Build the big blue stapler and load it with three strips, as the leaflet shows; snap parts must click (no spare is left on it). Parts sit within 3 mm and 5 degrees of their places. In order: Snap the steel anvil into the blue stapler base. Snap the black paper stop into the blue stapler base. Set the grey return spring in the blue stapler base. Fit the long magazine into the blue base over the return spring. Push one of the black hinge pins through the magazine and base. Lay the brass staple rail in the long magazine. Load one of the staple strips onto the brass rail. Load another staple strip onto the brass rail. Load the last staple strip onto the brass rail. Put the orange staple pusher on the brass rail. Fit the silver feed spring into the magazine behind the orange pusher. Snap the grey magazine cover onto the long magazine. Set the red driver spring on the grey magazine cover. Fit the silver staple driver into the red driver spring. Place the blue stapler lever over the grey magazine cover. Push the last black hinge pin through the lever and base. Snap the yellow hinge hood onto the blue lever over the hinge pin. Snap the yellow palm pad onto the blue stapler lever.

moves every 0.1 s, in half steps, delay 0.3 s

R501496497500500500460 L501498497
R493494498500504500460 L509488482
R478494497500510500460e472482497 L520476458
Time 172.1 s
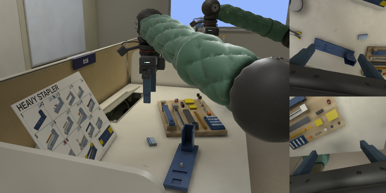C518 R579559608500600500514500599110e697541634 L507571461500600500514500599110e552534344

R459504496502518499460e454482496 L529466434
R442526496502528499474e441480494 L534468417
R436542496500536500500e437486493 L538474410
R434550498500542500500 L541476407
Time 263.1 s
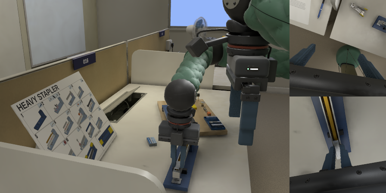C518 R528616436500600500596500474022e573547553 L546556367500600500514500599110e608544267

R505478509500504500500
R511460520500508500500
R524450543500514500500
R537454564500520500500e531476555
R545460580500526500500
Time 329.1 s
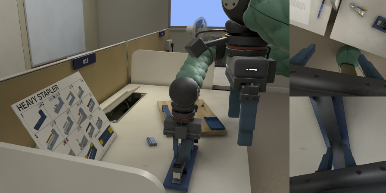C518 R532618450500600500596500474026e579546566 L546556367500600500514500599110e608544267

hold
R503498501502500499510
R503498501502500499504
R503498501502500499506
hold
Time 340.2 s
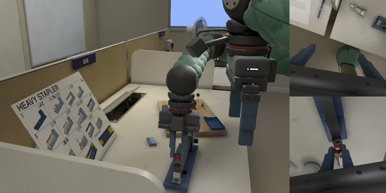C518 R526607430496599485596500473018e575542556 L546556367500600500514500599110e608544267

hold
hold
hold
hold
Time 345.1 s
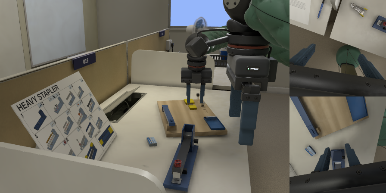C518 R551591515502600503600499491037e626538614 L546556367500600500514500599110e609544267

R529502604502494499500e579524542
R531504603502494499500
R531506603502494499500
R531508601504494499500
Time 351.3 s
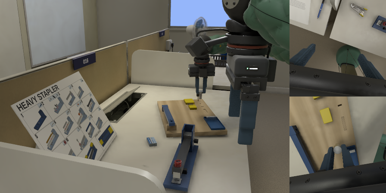C518 R564597560503600507600497501020e663549631 L546556367500600500514500599110e609544267

R473480397499508503500e407466452
R474480395499506503500e408468450
R474482395498506501500e409474447
R474484399498508501500e412476442
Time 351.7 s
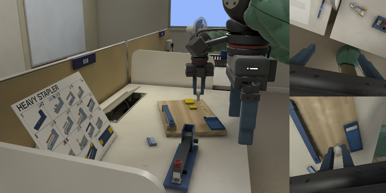C518 R557592538503600506600497496020e645543624 L546556367500600500514500599110e609544267

R472486395499508503500e410480437
R472488395499508503500e414482435
R474490399496506501500e419482432
R474490399496506501500
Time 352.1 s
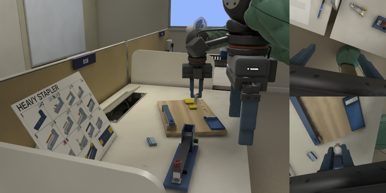C518 R551589515503600505600498491020e626536613 L546556367500600500514500599110e609544267

R474492399499508503500
R473494397499508503500
R472496395499506503500e426490415
R474498399499506503500e432490413
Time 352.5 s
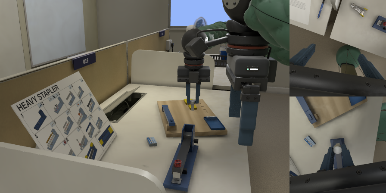C518 R544586490502600504599498485020e605531595 L546556367500600500514500599110e609544267

R472500395499506503500e433494408
R474502399498506501500e437500409
R474506399498506501500e441502408
R474512399499504503500
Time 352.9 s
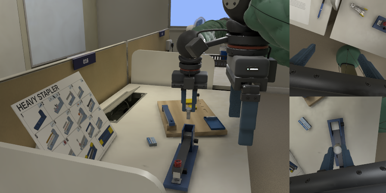C518 R538586470501600504598499480020e594528581 L546556367500600500514500599110e609544267

R475518403499504503500
R478526413499504503500
R482532426
R488536451498502501500
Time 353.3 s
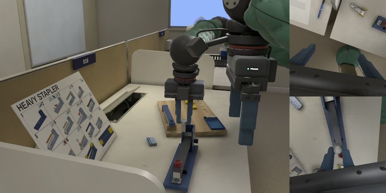C518 R532588448501600503597500476020e581527562 L546556367500600500514500599110e609544267

R495534477498502501500
R499524492
R502512499
hold
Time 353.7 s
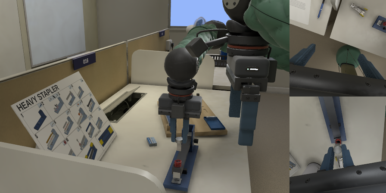C518 R527597431501600503596500474020e573532547 L546556367500600500514500599110e608544267

hold
hold
hold
hold
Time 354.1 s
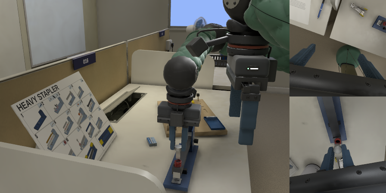C518 R527599430501600503596500474020e573533546 L546556367500600500514500599110e608544267

hold
R503498503
R504498505
hold
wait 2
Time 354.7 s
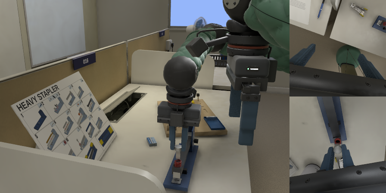C518 R527600431501600503596500474020e573533547 L546556367500600500514500599110e608544267

R503498501
R503502501502500499500
R503504501504500501500
R502504499
R501502502
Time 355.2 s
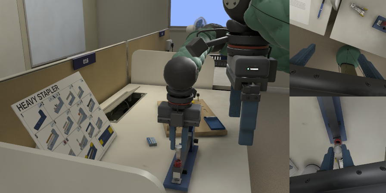C518 R527600431501600503596500474020e573533547 L546556367500600500514500599110e608544267

R501506504
R503508503
R503508501
R502508499e494508489
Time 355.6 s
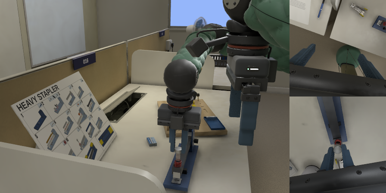C518 R527601431500600505596501474020e572533546 L546556367500600500514500599110e608544267

R502508499
R503508501
R503510503
R501508504
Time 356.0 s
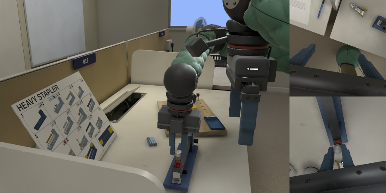C518 R527604431500600505596501474020e572534546 L546556367500600500514500599110e608544267

R501508502
R503510501
R503496501
hold
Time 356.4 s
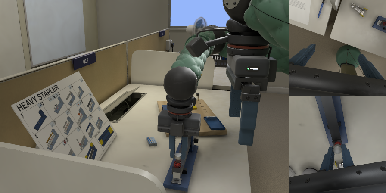C518 R527606431500600504596501474020e572535546 L546556367500600500514500599110e608544267

hold
hold
hold
hold
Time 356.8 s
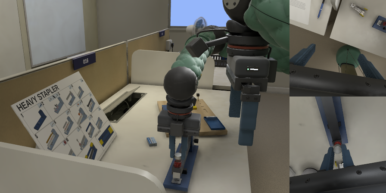C518 R527606431501600505596501474020e572535545 L546556367500600500514500599110e608544267

hold
R502498499
R501500497499502498500
hold
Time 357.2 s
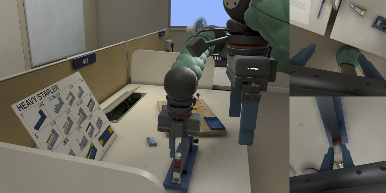C518 R527606431500600505596501474020e572535546 L546556367500600500514500599110e608544267

R502498499500500500500
R503498501
R504498505
R503498510
